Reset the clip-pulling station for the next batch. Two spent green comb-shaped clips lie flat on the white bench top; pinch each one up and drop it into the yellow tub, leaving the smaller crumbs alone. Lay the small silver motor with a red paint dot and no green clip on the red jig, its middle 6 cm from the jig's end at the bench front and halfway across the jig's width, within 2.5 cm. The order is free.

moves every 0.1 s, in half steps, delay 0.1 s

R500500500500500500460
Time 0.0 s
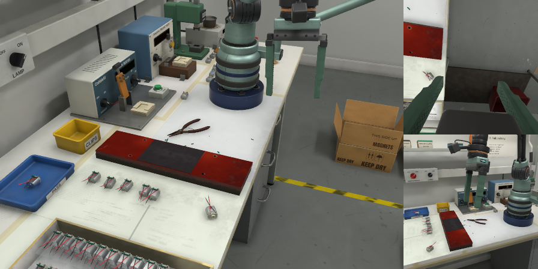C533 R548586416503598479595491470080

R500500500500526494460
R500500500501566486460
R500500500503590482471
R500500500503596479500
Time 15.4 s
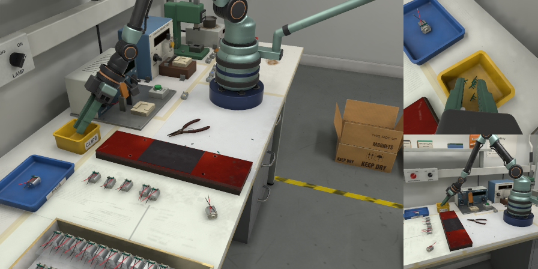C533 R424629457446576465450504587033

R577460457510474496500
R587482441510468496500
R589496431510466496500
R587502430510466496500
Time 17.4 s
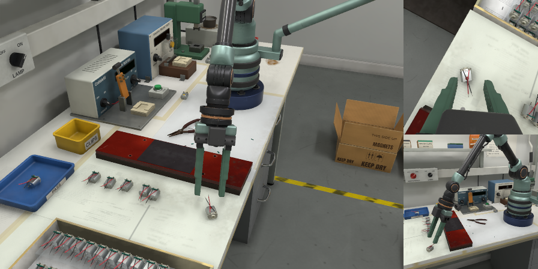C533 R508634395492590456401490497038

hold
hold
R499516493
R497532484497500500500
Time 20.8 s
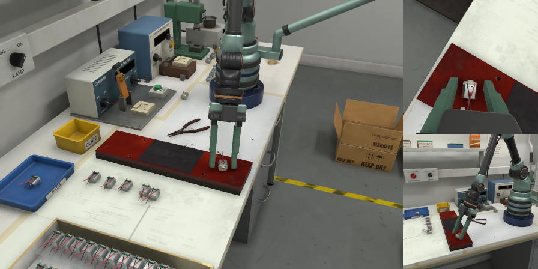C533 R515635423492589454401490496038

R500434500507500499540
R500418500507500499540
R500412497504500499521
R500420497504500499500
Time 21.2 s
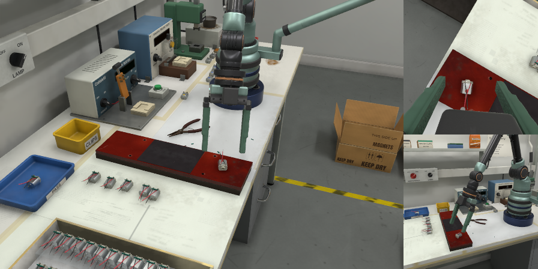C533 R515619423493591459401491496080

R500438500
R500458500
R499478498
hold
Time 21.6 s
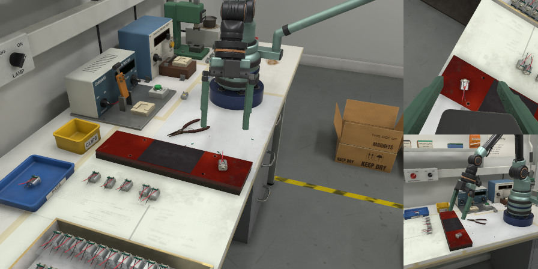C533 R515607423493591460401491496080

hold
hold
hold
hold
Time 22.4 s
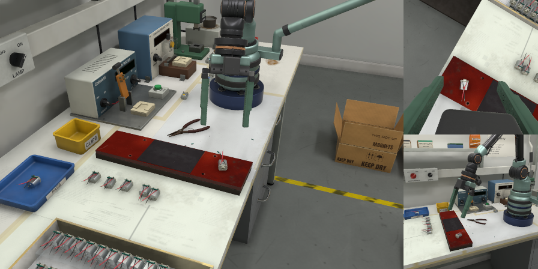C533 R515607423493591460401491496080

done
